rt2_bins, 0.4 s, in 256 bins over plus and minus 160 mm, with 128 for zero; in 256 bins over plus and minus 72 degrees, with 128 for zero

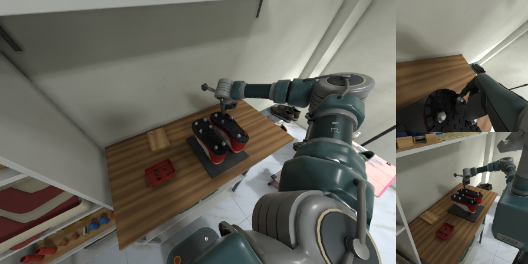R 537 -455 192, 0 0 -100, 49 -87 0, 3, tips 14 33 124, 16 59 125, 7 43 68, -9 40 61, -20 40 55. Base. Head -30 49. Camera 120 -45 677, 57 -33 -76, -50 -87 0

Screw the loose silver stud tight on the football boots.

0 128 129 129 128 127 50 255 128 128 128 128 128 128 128 128 125 128 128 126 127 128 126 128 128 128 128 128
